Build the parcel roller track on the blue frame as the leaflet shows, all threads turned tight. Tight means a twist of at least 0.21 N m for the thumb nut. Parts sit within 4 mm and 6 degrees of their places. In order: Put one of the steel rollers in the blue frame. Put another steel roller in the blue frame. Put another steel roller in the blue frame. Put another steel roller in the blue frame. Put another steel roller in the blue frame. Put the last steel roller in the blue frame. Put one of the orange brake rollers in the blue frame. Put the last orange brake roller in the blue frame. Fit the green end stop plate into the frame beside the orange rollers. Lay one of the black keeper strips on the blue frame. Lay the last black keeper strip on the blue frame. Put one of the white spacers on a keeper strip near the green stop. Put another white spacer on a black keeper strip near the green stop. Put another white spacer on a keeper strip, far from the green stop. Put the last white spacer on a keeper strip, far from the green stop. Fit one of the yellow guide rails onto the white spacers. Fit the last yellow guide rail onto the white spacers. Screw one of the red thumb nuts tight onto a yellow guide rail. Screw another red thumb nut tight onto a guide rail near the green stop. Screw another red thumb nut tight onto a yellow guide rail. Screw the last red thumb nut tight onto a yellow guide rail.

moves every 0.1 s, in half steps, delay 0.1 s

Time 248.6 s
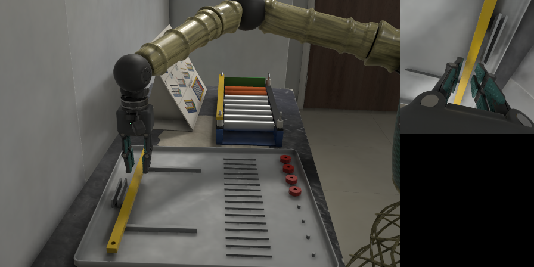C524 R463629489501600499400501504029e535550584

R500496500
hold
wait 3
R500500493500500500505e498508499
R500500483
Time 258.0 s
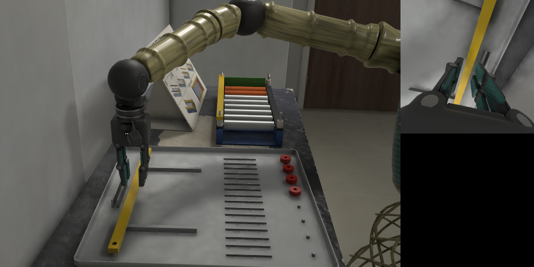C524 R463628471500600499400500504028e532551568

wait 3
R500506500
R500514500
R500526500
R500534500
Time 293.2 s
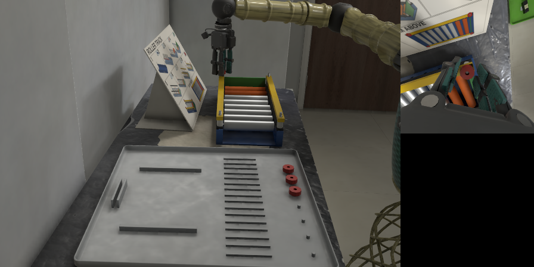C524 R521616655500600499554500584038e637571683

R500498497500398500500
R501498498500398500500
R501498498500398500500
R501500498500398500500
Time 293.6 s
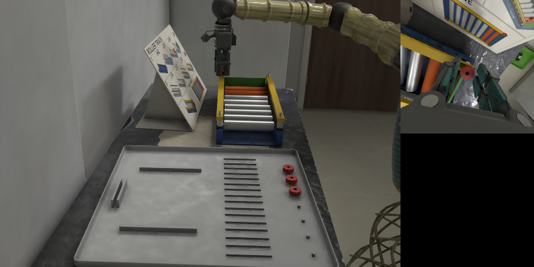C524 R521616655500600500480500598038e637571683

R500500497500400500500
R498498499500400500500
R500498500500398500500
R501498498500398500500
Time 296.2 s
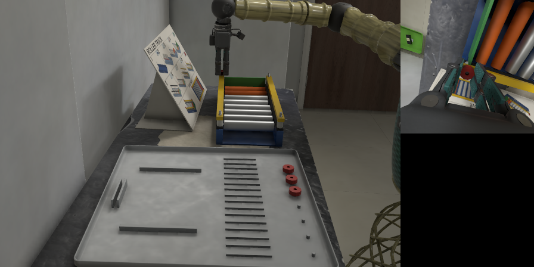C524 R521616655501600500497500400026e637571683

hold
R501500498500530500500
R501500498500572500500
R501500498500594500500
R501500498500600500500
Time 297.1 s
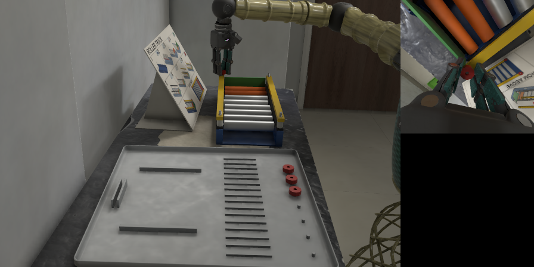C524 R521616655500600499409500459026e637571683

R501498498501600498500
R501498498500600500500e502504501
R501498498500600500500
R501498498501602498500
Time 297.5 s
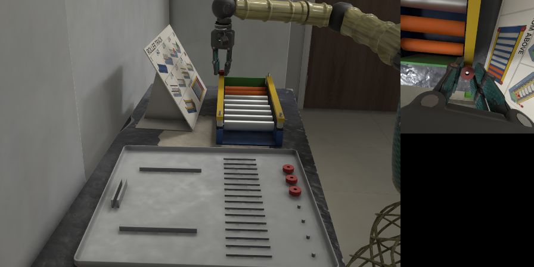C524 R521616655500600499406500534026e637571683

R501498498501602498500
R501498498500602500500
R501498498500600500500
R501498498500600500500
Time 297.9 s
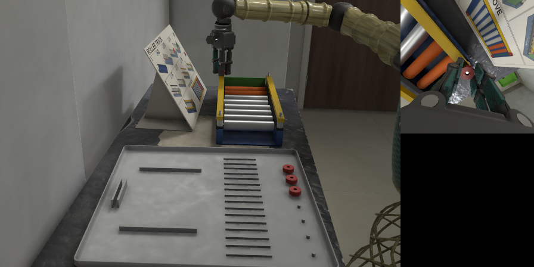C524 R521616655500600499456501590026e637570683

R501498498500602500500
R501498498501602498500e499506502
R501498498501602498500
R501498498500600500500
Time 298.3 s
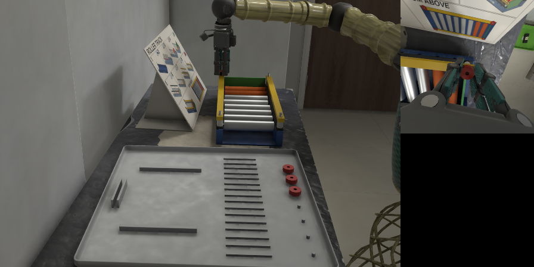C524 R521616655500600499531501595026e637571683

R501498498500602500500
R501498498501600498500
R501498498501600498500
R501498498501602498500
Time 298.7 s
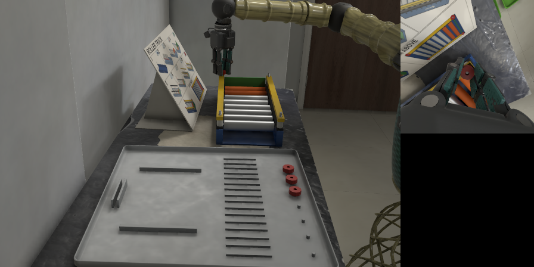C524 R521616655500600499588500547026e637571683

R501498498501602498500
R501498498501602498500
R501498498501600498500
R501498498501600498500
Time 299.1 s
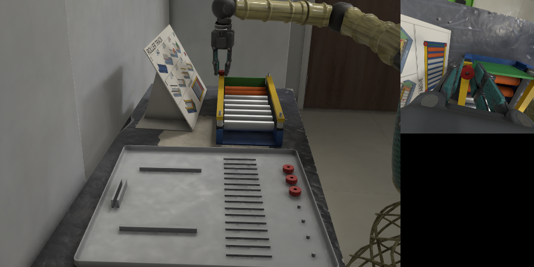C524 R521616655500600499596500472026e637571683

R501498498501602498500
R501498498500586500500
R501498498500546500500
hold
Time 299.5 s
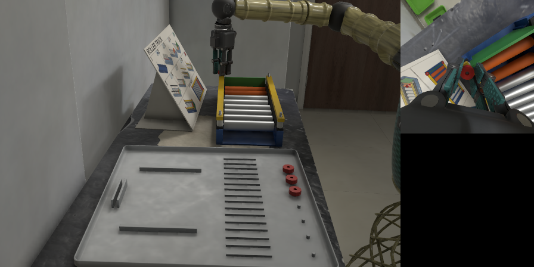C524 R521616655500600499558499419026e637570683

hold
R501498498500500500512
hold
hold
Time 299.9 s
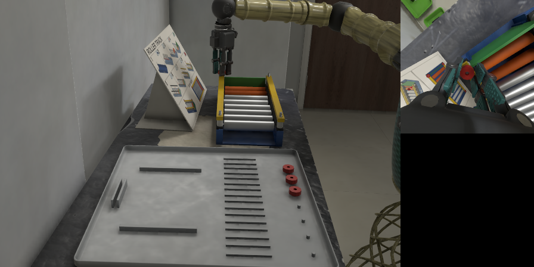C524 R521616655500600499557499418036e637570683

hold
R500498497500496500500
R501498498500466500500
R501498498500426500500
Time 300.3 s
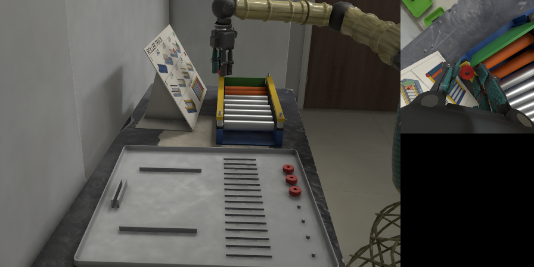C524 R521616654500600499561499420038e637570683

R501498498500404500500e497504500
R498498499500400500500
R500500500500400500500
R501498498500398500500
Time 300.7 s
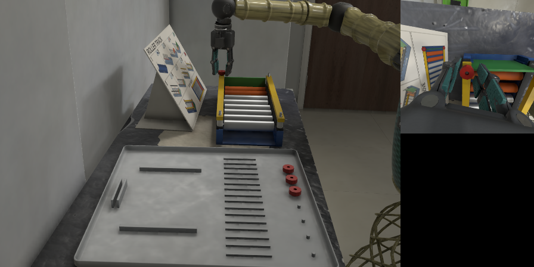C524 R521616655500600499598499479038e637571683

R501498498500398500500
R500498497500400500500
R500498497500400500500
R501498498500398500500
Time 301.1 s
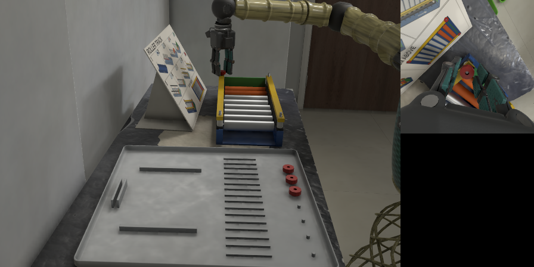C524 R521616654500600500585500553038e637570683

R500498500500398500500
R500498500500400500500e502504501
R500500497500400500500
R501500498500398500500
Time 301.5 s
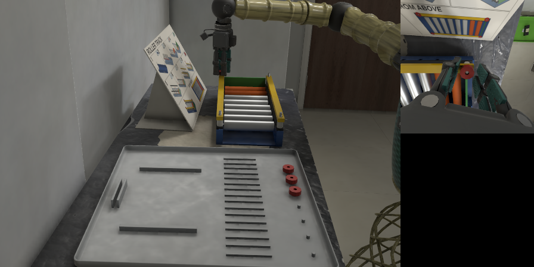C524 R521616655500600500524500597038e637570683

R501498498500398500500
R501498498498398499500
R500498497498400499500
R500498497500398500500
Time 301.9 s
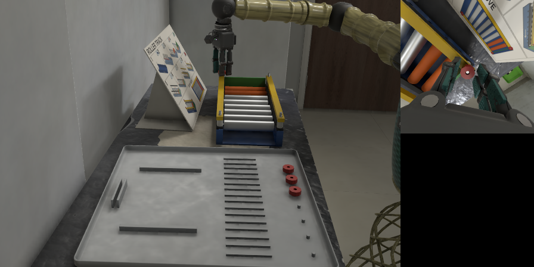C524 R521616655501600499450501586038e637570683

R501498498500398500500
R500498500499400502500
R500498500499400502500e499508502
R501500498500398500500
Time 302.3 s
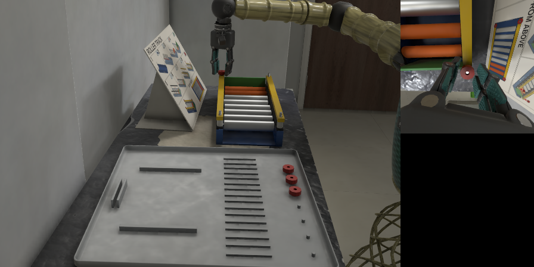C524 R521616655500600499404500527038e637570683

R501500498500400500500
R500498497500398500500
R501498498500398500500
R500498497500400500500
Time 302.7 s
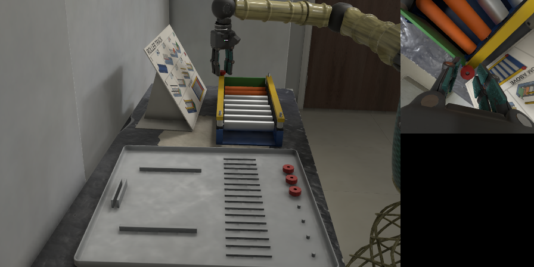C524 R521616655501600500412500452038e637571683

R500498497500398500500
R501498498500398500500
R501498498500398500500
R501498498500418500500
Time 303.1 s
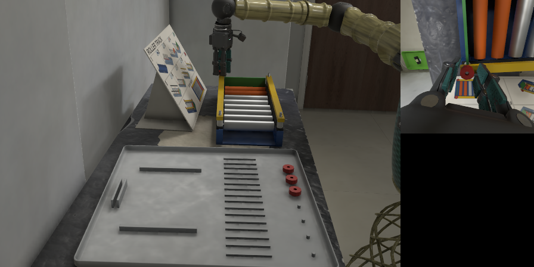C524 R521616655501600500470500404038e637571683

R500498500500460500500
hold
R500498497
R500500497500500500500
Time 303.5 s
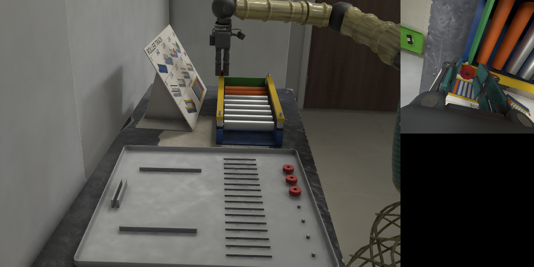C524 R521616655500600500497500400038e637571683

hold
R501498498
R501498498500500500462
hold
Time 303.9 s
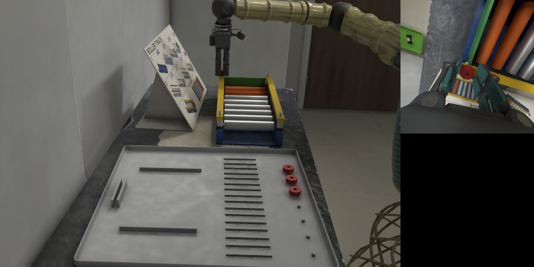C524 R521616655500600500498500400038e637570683

hold
hold
R501498498500520500500
R501498498500560500500
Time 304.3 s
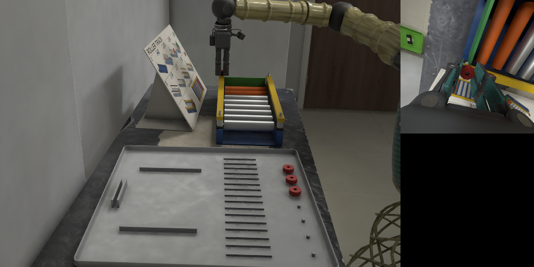C524 R521616655500600500496500400027e637570683

R501498498500590500500
R501498498500600500500
R501498498500600500500e502504501
R501498498500602500500
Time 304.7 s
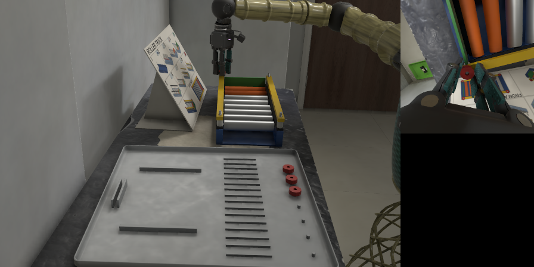C524 R521616654501600499436500424027e637570683

R501498498500602500500
R501498498502600501500
R501498498502602501500
R501498498500602500500
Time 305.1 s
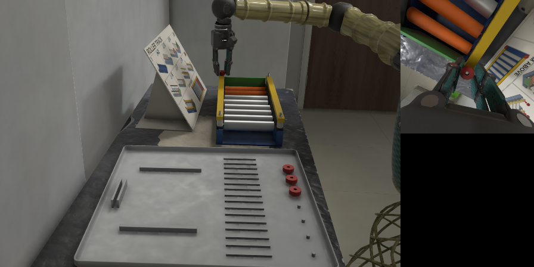C524 R521616654500600499400500490027e637571683

R501498498500602500500
R501498498500600500500
R501498498501600498500
R501498498501600498500e499506502
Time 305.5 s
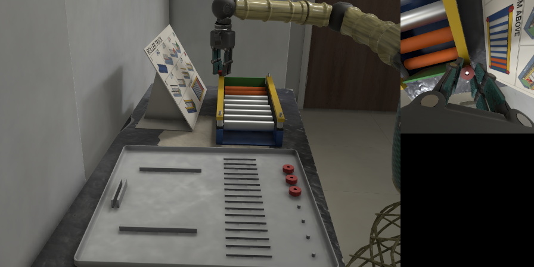C524 R521616654500600499422500562027e637570683

R503498500500600500500
R503498500500602500500
R503498500501602498500
R501498498501602498500
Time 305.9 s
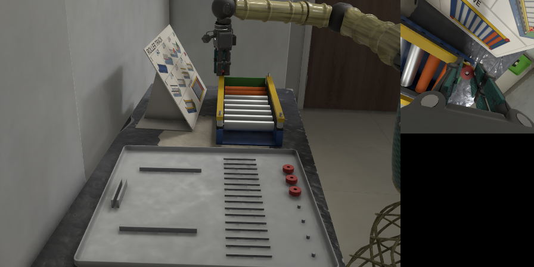C524 R520616655500600499487501599027e637571683

R501496498501600498500
R502496497501600498500
R502496497501602498500
R502496497501602498500
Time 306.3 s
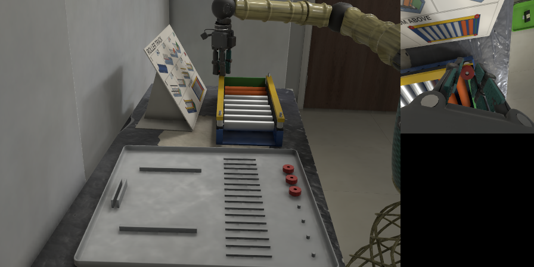C524 R521616655500600499560501580027e637571683

R502496497501600498500
R502496497501600498500
R502496497501602498500
R502496497501602498500
